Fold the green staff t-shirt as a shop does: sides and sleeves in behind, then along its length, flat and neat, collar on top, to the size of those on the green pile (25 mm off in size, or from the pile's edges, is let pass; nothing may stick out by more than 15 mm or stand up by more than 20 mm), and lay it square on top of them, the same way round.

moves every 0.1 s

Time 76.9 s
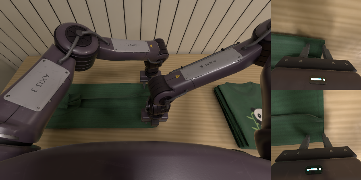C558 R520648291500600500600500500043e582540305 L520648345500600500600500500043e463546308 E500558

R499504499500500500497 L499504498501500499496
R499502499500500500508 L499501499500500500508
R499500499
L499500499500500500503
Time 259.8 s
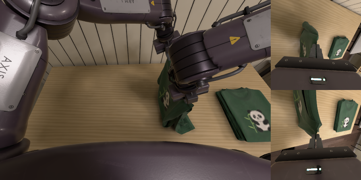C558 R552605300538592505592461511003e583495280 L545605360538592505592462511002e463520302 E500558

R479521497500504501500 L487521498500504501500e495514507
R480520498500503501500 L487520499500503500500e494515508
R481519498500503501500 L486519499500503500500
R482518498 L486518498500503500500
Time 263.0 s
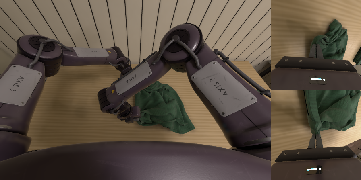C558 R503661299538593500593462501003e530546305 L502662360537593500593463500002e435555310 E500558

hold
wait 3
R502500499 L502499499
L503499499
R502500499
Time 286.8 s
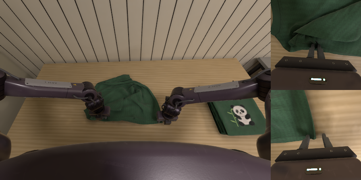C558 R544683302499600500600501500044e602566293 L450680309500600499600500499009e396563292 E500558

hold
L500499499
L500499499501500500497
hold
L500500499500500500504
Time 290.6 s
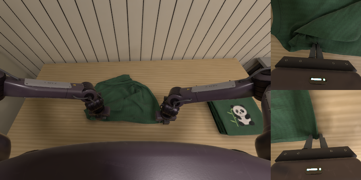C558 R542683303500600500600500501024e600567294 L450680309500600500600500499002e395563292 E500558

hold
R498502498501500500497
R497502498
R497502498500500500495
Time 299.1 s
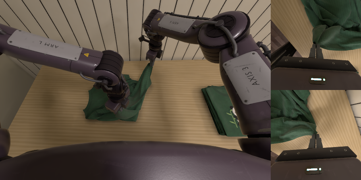C558 R528634379501600500551499586002e554542310 L483631303501600500551500586002e416532303 E500558

B499465511
B499458514
B498451516
B498446518
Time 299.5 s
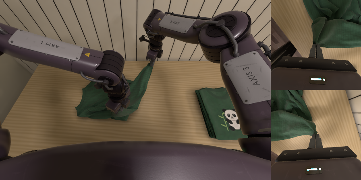C558 R527634379500600500551500586002e551542310 L483631303500600500551500586002e414532304 E500558

B498442520
B498439520
B498438520
B499438521
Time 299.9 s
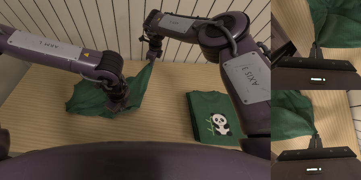C558 R527634379500600500551500586002e550542310 L483631303500600500551500586002e413532304 E500558

B499440520
L500500500 B498443519
B498448517
B499454515
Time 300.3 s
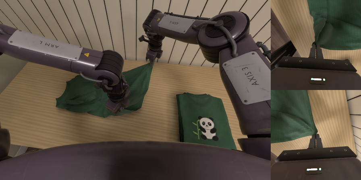C558 R526635379500600500551500586002e550542310 L482631303500600500551500586002e412532303 E500558

B499460513
B499468511
B499478508
B499487505
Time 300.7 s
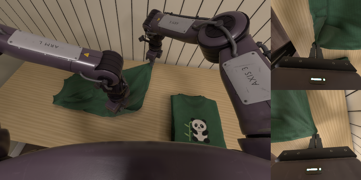C558 R526635379500600500551500586002e551542310 L482631303500600500551500586002e413532303 E500558

hold
hold
hold
hold
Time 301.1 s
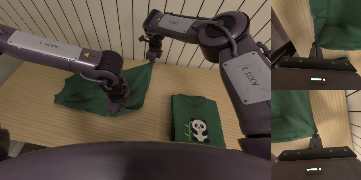C558 R527634379500600500551500586002e554542310 L483631303500600500551500586002e416532303 E500558

hold
hold
hold
hold
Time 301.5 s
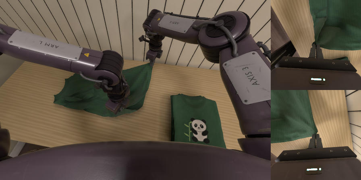C558 R527634379500600500551500586002e553542310 L483631303500600500551500586002e415532303 E500558

hold
hold
hold
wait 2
R501500497 L502500498
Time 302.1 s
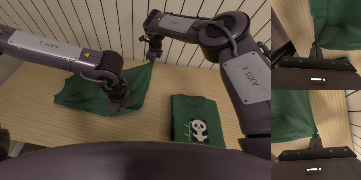C558 R527634379500600500551500586002e553542310 L483631303500600500551500586002e416532303 E500558

R501501497501499500500 L503502496500499500500
R502503497501498500500 L506504494500498500500
R503504497501498500500 L508505492500498500500
R504506497501498500500 L511507491500498500500
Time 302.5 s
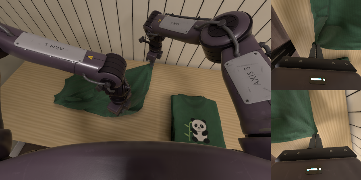C558 R527636378500600501549499587002e555542310 L485633301500600500549500587002e418534304 E500558

R504508497502497500500 L513509489500497500500
R504509496502496499500e504510502 L514510488500496500500
R504509496502497499500 L515511487501496500500
R504511496502497500500 L515512487501496500500
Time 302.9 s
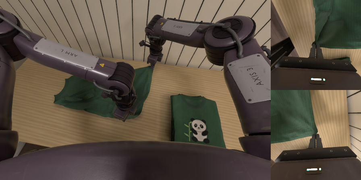C558 R529640378501600504545496589002e558544310 L491638296500600500544500590002e425538307 E500558

R504511496502496500500 L516513487500496500500
R505511497502496499500 L517513487500496500500
R505511497502496499500 L516513488500496500500
R505512497502496499500 L515513489500497500500
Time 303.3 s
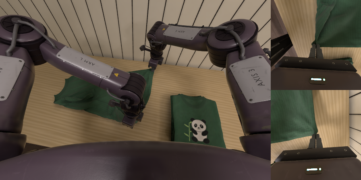C558 R530646377502600507539493592002e561546310 L498644291500600500539500592002e435544310 E500558

R504511497502496499500 L515513490500497500500
R504511497502497499500 L514512492500497500500
R504510498502497500500 L512512494500497499500
R504510498502497500500 L511511495500497499500
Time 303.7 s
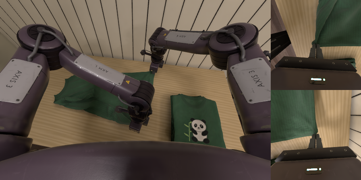C558 R532651377502600510535490593002e563548310 L504650288500600500535500594002e442549310 E500558

R504510498502497499500 L510511496500497500500
R504511498502498499500e501513500 L509512497500497500500
R505511498502498499500e503514499 L509512497e512507498
R505511498502498500500 L510512497500498500500
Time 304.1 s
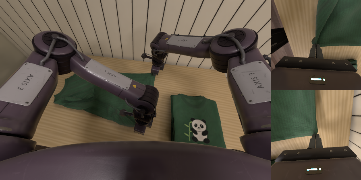C558 R534656377503599512531487594002e565551310 L509655287500600500532500595002e448553310 E500558

R505511499502497500500 L509512497501497500500
R505512498502497499500 L508513496
R505511499502498499500 L508512497500498500500
R505511499502498499500 L508512497500498500500
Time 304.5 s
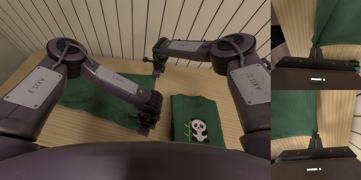C558 R537662377503599515528485595002e566554309 L513661286500600500528500596002e453557309 E500558

R505511499502498499500 L507512497500498500500
R504510499 L507511497500498500500
R505510499501499499500 L507510498500498499500
R504509499502498499500 L507509497500498499500
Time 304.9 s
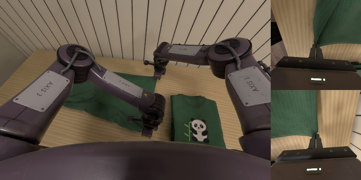C558 R539667377504598517525483595002e566557309 L516666285500600500526500597002e456561308 E500558

R504508500 L506509497
R504507500502499500500 L506508498500499500500
R504507500502499500500 L506508499
R505507500502499499500e499512499 L506508500500499500500
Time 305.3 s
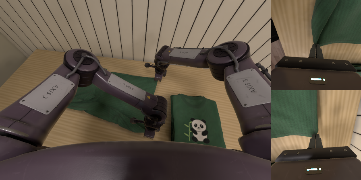C558 R541671378504598520523480595002e567559309 L519670285500600500524500597002e459564307 E500558

R505507501502499499500e499514499 L506507500
R505507502502499499500 L506507501501499500500
R504506502 L506507502501498500500
R503506502502499499500 L506507502
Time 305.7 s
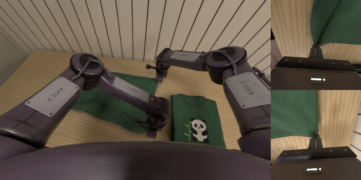C558 R543674379505597522522477595002e568563308 L522674286500600500522500597002e462567306 E500558

R504506502 L506507502
R504505502502499500500 L505506502e500510497
R503504503 L504505502500499499500e498512497
R503504502501500499500 L504504502e499507498
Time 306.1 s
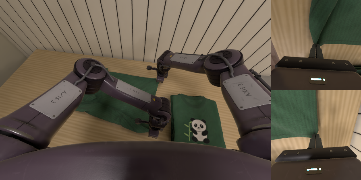C558 R545677381505597524521475595002e567565308 L525677287500600500522500598002e463571304 E500558

R502503501501499499500 L503503502
R502501500 L502502500
R501500499 L501501500
hold
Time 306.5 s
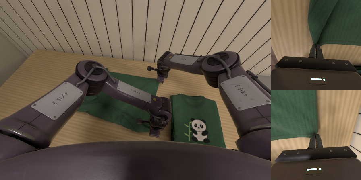C558 R546679381505597525520474595002e566567307 L526678288500600500521500598002e464572304 E500558

hold
hold
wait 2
R498498500 L499499499
hold
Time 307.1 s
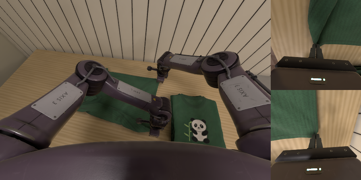C558 R546679382505597525520474595002e566567307 L526678288500600500521500598002e464572304 E500558

hold
R499498498
hold
hold
L498498499
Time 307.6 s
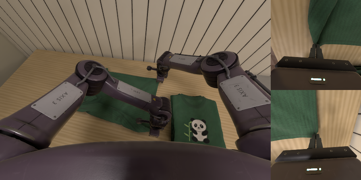C558 R546678382505597525520474595002e566567308 L526678288500600500521500598002e464572304 E500558

L498497499
L499495499
R500500499 L499493499
L498490500
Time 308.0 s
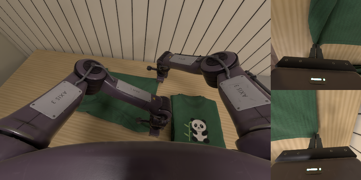C558 R546679382505597525520474595002e566567308 L526676288501600500521500598002e463571304 E500558

L497489500500499501500
R499499498 L497487500
R499500498 L498486500500500500500
R500500498 L497486500
